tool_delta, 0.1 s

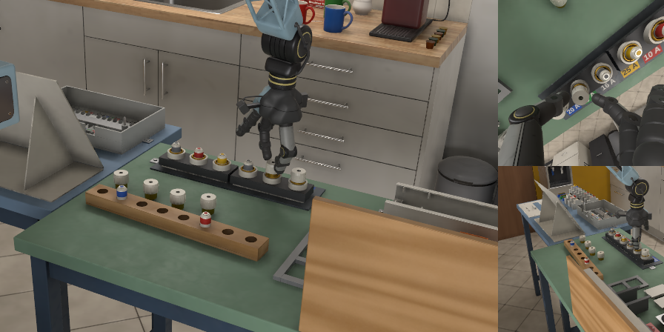R 92 654 1442, -3 100 7, -41 -8 91, 39, tips 0 -32 176, 30 122 159, 0 30 178, -30 122 159. Camera 742, 2 43 90, 100 -5 0

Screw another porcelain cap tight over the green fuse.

R499500501499504453501t500500500i500503497m500500500r500503498
